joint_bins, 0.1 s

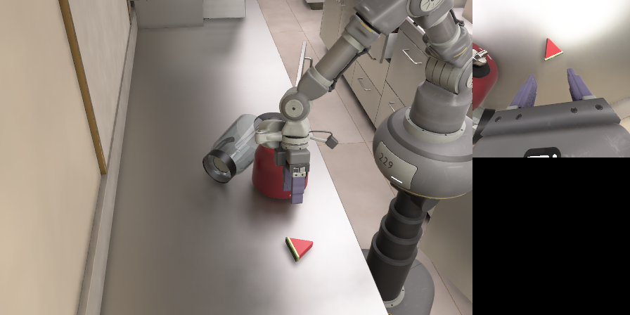R joints -8 40 -17 107 48 38 -25, 534 14 159, 13 27 -95, 33 90 30, 61. Torso joints 282. Camera 1054 626 918, -39 -67 -64, -87 50 1

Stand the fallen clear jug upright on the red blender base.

141 119 130 135 137 133 120 126 128
